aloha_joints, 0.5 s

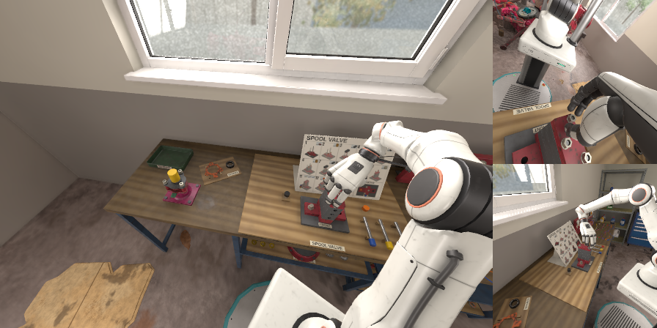R joints -7 30 86 -27 125 162, 510 103 219, -5 1 -100, -93 36 5, 26, tips 20 43 176, 33 90 178, 9 90 178, -14 57 88, -31 56 81. Torso joints 591. Base. Camera 7 203 807, 56 40 -73, 58 -82 0
[-0.121, 0.528, 1.492, -0.463, 2.184, 2.819, 0.19, 0.020, 0.043, 0.176, 0.033, 0.090, 0.178, 0.009, 0.090, 0.178, -0.014, 0.057, 0.088, -0.031, 0.056, 0.081, 0.591, 0.000, 0.000, 0.000]

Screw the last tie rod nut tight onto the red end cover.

[-0.211, 0.555, 1.449, -0.709, 2.298, 2.492, 0.19, 0.021, 0.043, 0.177, 0.033, 0.091, 0.178, 0.009, 0.090, 0.178, -0.014, 0.057, 0.093, -0.030, 0.056, 0.084, 0.591, 0.000, 0.000, 0.000]
